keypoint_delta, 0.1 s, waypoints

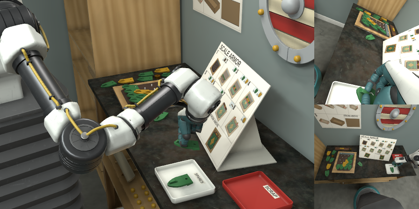R 42 626 1014, -17 99 -1, -3 0 100, 0, tips 17 35 106, 19 54 108, 6 45 63, -10 43 56, -22 42 50. Base. Camera 748, -2 44 90, 100 4 0

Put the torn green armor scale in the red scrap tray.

R568532464519503508526502508t501507496i501493495r500499500l500500500 B500500500
